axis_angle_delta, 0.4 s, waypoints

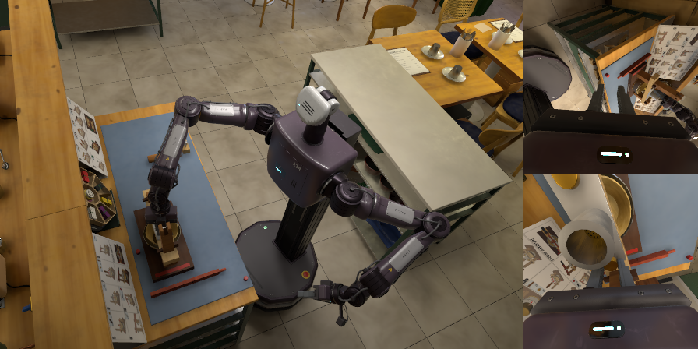R 583 -155 200, 10 16 -98, -86 52 0, 25. L 311 350 210, 42 -58 -69, 64 -35 68, 23. Base. Camera 848 503 1490, -46 -41 -79, -77 62 13

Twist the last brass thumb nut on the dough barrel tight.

right position: 0.0 0.0 -0.1; rotation: 0.01 -0.01 -1.00 32.5; gripper: 4.0
left position: 0.0 0.0 0.0
base: 0.0 0.0 0.0
